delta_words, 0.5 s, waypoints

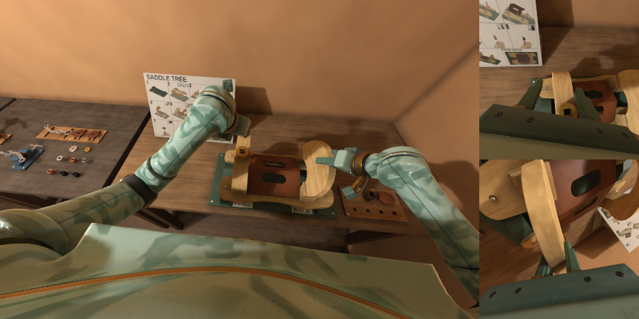R 281 456 289, -30 77 56, -90 -43 10, 20. L -9 384 369, 21 82 54, 93 1 -37, 62. Base. Camera 652, 0 84 55, 100 0 0

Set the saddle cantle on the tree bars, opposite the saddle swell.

R right 4 down 2 away 5 tipaway 0 close 20 L down 1 away 1 tipaway 0 B500500501
